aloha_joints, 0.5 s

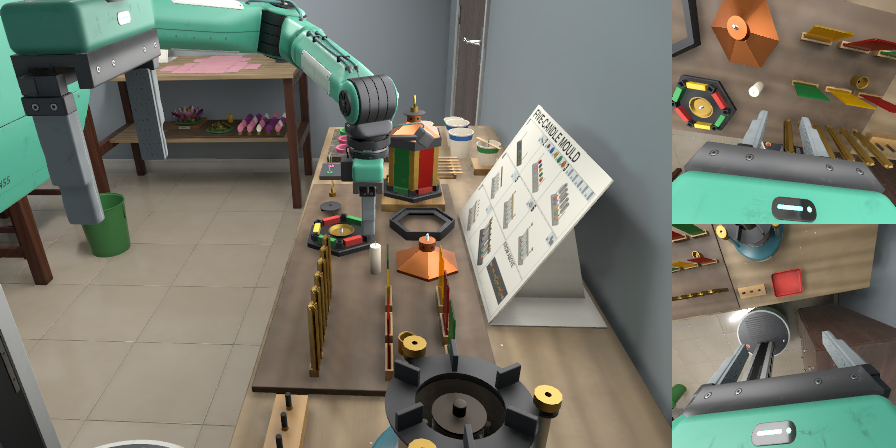R joints 125 67 -101 130 -67 98 -118, 404 -297 433, 0 0 -100, 0 -100 0, 110. L joints 80 39 -95 100 80 -80 62, 576 172 157, 0 0 -100, -1 -100 0, 48. Torso joints 733. Base. Camera 594 -660 575, -8 89 -45, 100 7 -3
[1.390, 0.682, -1.656, 1.753, 1.395, -1.402, 1.082, 0.43, 2.174, 1.178, -1.770, 2.263, -1.167, 1.702, -2.053, 1.00, 0.733, 0.000, 0.000, 0.000]

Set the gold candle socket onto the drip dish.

[1.391, 0.328, -1.638, 1.411, 1.489, -1.448, 1.076, 0.43, 2.174, 1.179, -1.769, 2.264, -1.166, 1.702, -2.052, 1.00, 0.733, 0.000, 0.000, 0.000]
